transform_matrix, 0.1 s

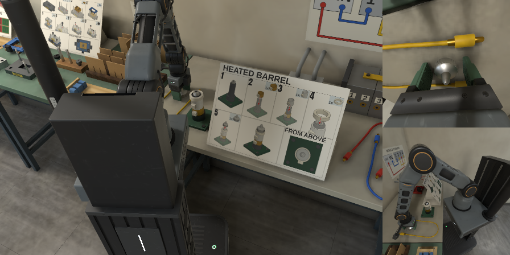R 477 -34 834, 0 -1 -100, 92 -40 1, 66. Base. Camera -715 -283 1769, 71 14 -69, 10 -99 -10
matrix: 0.399 0.917 0.003 0.477 0.917 -0.399 -0.006 -0.034 -0.004 0.006 -1.000 0.834; gripper: 0.066
base: 0.000 0.000 0.000

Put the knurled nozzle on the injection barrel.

matrix: 0.399 0.917 0.005 0.477 0.917 -0.399 -0.007 -0.034 -0.004 0.007 -1.000 0.834; gripper: 0.030
